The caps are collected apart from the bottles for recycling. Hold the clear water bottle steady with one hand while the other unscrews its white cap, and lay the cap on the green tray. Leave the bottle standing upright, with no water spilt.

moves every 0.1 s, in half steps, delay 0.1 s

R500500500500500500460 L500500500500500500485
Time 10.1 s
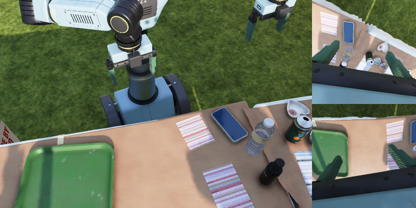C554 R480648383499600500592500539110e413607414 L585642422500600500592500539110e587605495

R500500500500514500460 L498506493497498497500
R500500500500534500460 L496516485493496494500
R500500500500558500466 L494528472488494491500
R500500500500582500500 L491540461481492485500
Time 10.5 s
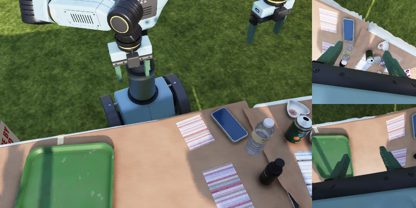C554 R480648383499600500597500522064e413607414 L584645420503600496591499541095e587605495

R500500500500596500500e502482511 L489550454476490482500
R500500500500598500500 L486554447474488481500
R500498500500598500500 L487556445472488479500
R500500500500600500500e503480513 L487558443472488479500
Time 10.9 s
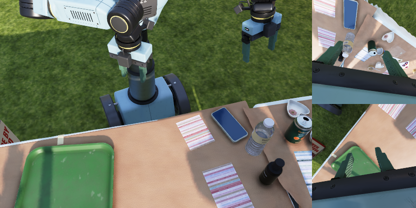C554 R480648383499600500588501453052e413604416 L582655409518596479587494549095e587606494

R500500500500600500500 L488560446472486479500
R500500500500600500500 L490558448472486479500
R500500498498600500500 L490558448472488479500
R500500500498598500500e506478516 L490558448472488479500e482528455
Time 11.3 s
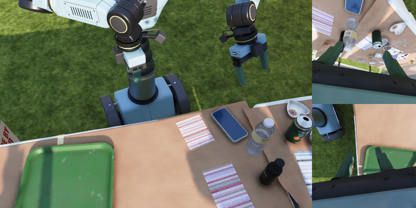C554 R480649383499600500531501405052e414600418 L579669397536585463580491559095e584608488

R500498502500598498500 L491560451472486479500e479538450
R500498500500600500500e502492507 L493558451472486479500e480550448
R500500498500600500500 L493558451472488479500e478556447
R500502498500598500500e500500500 L497560454472488479500e470556445
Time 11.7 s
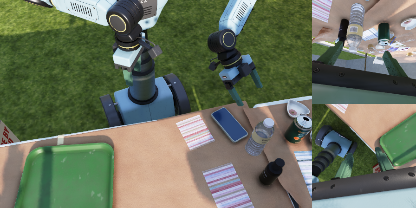C554 R480648383499600500458500409052e415597421 L577682386553569451572492569095e580616477

R500500500500598500500 L498562458471486476500
R498500500500600500500e499502498 L499562463471486476500
R500498500500600500500 L502560467474488479500
R500500500500600500500e500502500 L506552477478490482500
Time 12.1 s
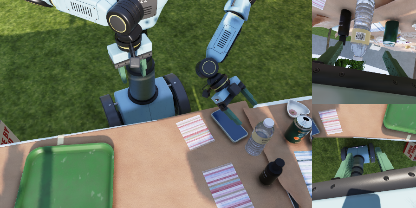C554 R480648383500600500407500463052e415596421 L577695377569548445564496577095e571630465

R501500502500586500500 L506540485482492488500
R500500500500566500500 L504528491488496491500
R500498500500540500500 L503516497493498494500
R500500500500516500500 L502506500
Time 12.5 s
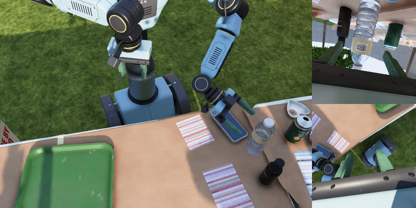C554 R480648383499600500402499520051e416595422 L578703373575535444560500580095e565641459

hold
hold
L504500499500500500483
L513506487
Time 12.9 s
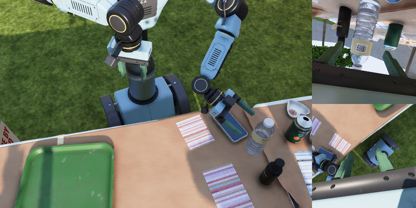C554 R480648383499600500403499524051e416595422 L578704374575534444560500580093e564642458

L527514474
L540520462
L549524458
L544522463
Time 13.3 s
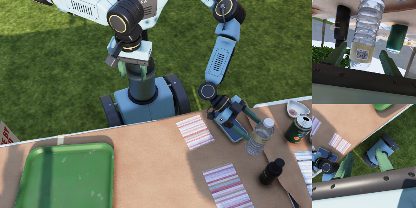C554 R480648383499600500403499523051e416595422 L585707367576534444559500580078e563646458

L536516472
L526510479
L515508487
L508504494
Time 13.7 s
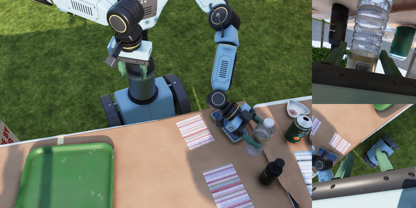C554 R480648383499600500403499523051e416595422 L592710362576534444560500580078e560654457

hold
hold
hold
L500500500500500500496
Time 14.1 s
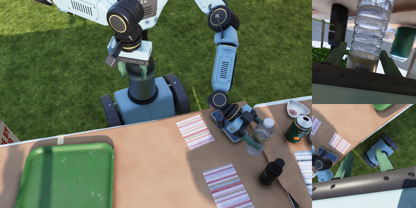C554 R480648383499600500403499523051e416595422 L593711361575534444560500580078e559655456

hold
L500500500500500500496
hold
L500500500500500500496
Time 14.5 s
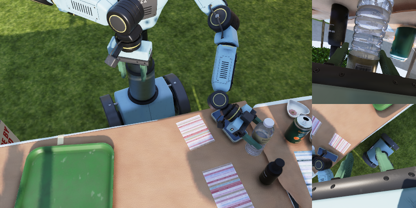C554 R480648383499600500403499523051e416595422 L593711361575534444560500580070e559655456

hold
L500500500500500500496
hold
L500500500500500500496
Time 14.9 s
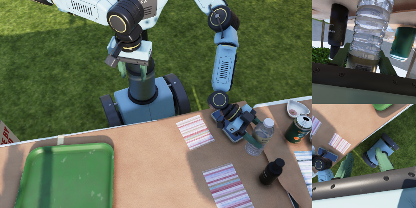C554 R480648383499600500403499523051e416595422 L593711361575534444560500580062e559655456

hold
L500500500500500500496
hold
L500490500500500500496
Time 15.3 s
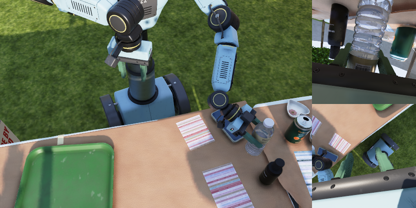C554 R480648383499600500403499523051e416595422 L593711361575534444560500580058e559655456

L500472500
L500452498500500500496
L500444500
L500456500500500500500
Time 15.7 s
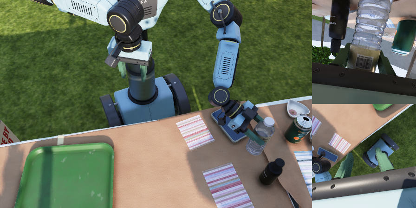C554 R480648383499600500403499523051e416595422 L593704361575534444560500580059e561651457

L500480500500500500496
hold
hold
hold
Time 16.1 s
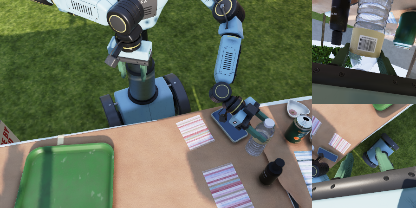C554 R480648383499600500403499523051e416595422 L593699361575534444560500580061e563646457

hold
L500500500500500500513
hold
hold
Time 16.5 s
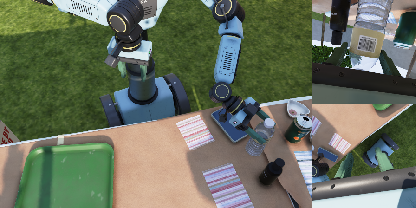C554 R480648383499600500403499523051e416595422 L593699361575534444560500580074e563647457

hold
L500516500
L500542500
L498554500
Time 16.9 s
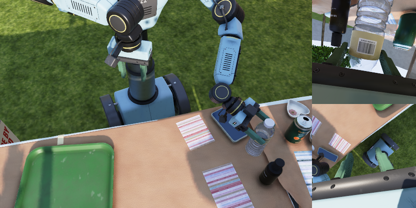C554 R480648383499600500403499523051e416595422 L593702361575534444560500580074e562647457

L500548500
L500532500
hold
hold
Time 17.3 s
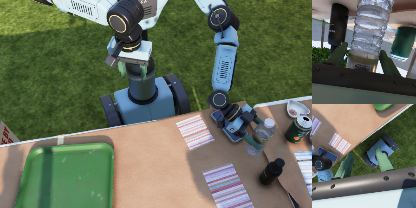C554 R480648383499600500403499523051e416595422 L593711361575534444560500580074e559655456

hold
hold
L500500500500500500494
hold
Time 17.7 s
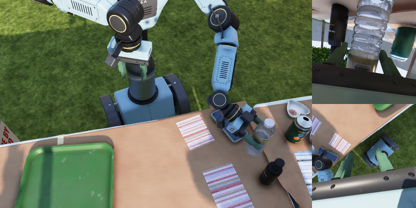C554 R480648383499600500403499523051e416595422 L593711361575534444560500580074e559655456

L500500500500500500494
hold
L500500500500500500494
hold
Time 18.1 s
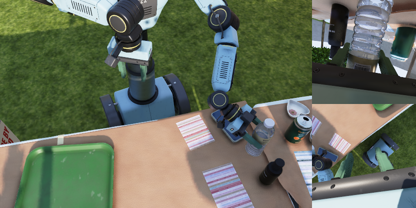C554 R480648383499600500403499523051e416595422 L593711361575534444560500580060e559655456

L500500500500500500494
hold
L500498500500500500494
L500492500
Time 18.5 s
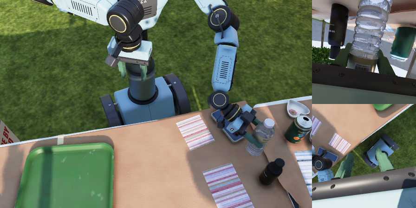C554 R480648383499600500403499523051e416595422 L593711361575534444560500580056e559655456

L500482500500500500494
L500466500
L500456500500500500495
L500454500
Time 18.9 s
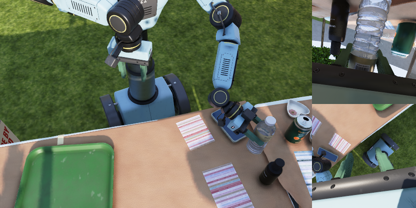C554 R480648383499600500403499523051e416595422 L593706361575534444560500580053e561652457

L500462500
L500478500
hold
hold
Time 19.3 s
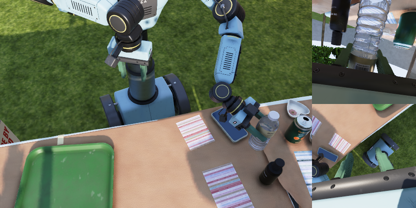C554 R480648383499600500403499523051e416595422 L593699361575535444560500580053e563647457

R511502505500506500500 L486498509
R525504508500512500500 L467498519500504500500
R538506511500520500500 L450498527500508500500
R550508514500526500500 L438500534500510500500
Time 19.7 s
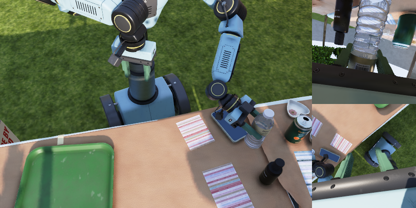C554 R484649384499600500404499529051e418595422 L588699364574535442562500579053e564645458

R560510517500530500500 L426500542500512500500
R563510519500532500500e548514495 L417498544500514500500
R565510520499534498500 L415498545500514500500
R566512518499534498500 L413500547500514500500
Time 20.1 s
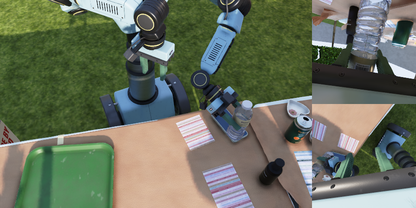C554 R497651388499600500414499551051e429596422 L571699373568535435569500572053e566638460

R567512520500534500500 L413500547498514500500
R567514520500534500500 L413500547498512500500
R566516518500532500500 L413498547500512500500
R564518518500532498500 L413498545500514500500
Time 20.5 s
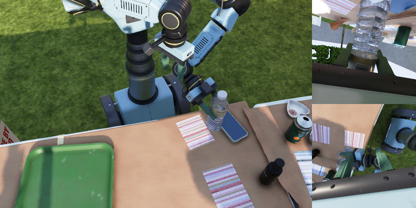C554 R512654392499600500430500572051e442599424 L552700383561534428576500565053e564634459

R564518518500534498500 L425500539500512500500
R562520517500534500500 L436500534500510500500
R554524515500530500500e550534508 L453500526500508500500
R542526512498524500500e536532505 L469500517
